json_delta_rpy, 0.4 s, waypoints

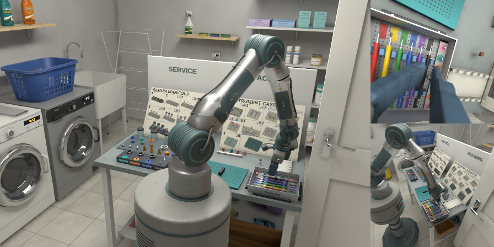R 527 -6 59, 12 29 -95, 87 44 24, 15. Base. Camera -596 -723 786, 59 71 -37, 77 -63 2

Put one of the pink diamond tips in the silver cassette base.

{"arm": {"position": {"x": 0.1, "y": -0.2, "z": 0.2}, "grip": 0.09}, "base": {"forward": -0.1, "left": 0.0, "turn_left": 0.0}}
